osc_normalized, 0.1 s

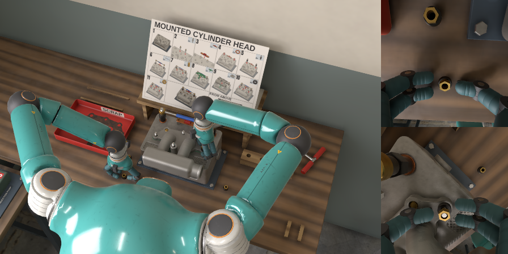R 434 -77 140, 0 0 -100, -75 -66 0, 27, tips 0 -23 129, 12 21 131, -12 21 130. L 331 193 2, 0 0 -100, -8 -100 0, 27, tips 0 23 129, 12 -22 131, -12 -22 131. Base. Camera -427 -299 1531, 55 17 -82, 27 -96 -2

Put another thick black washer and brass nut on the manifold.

[-0.013, -0.018, 0.063, 0.000, 0.000, -0.028, 0.58, 0.000, 0.000, 0.000, 0.000, 0.000, 0.000, 0.000, 0.000, 0.000, 0.000, 0.000, 0.000, 0.000, 0.000, 0.000, 0.70, 0.000, -0.006, 0.000, 0.000, 0.000, 0.000, 0.000, 0.000, 0.000, 0.000, 0.000, 0.000]
